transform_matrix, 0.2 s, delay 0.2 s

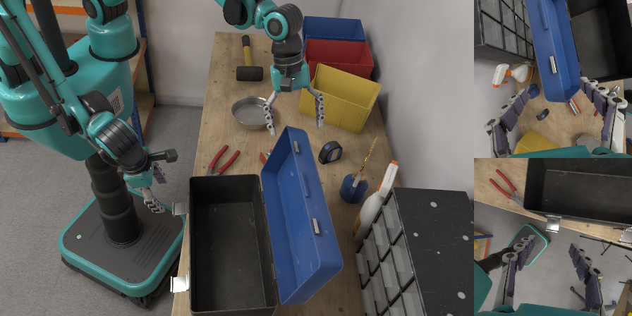R 491 -238 205, 12 25 -96, 47 -87 -16, 71. L 751 0 360, 34 -19 -92, -84 -51 -20, 102. Camera 909 -703 1046, -27 60 -76, 89 45 4
right matrix: 0.874 0.471 0.119 0.491 0.434 -0.867 0.246 -0.238 0.220 -0.164 -0.962 0.205; gripper: 0.071
left matrix: 0.431 -0.836 0.338 0.751 -0.840 -0.509 -0.189 0.000 0.330 -0.202 -0.922 0.360; gripper: 0.102

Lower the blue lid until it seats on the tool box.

right matrix: 0.856 0.503 0.121 0.497 0.460 -0.847 0.266 -0.223 0.237 -0.172 -0.956 0.159
left matrix: 0.425 -0.837 0.344 0.751 -0.840 -0.507 -0.195 -0.001 0.338 -0.206 -0.918 0.359
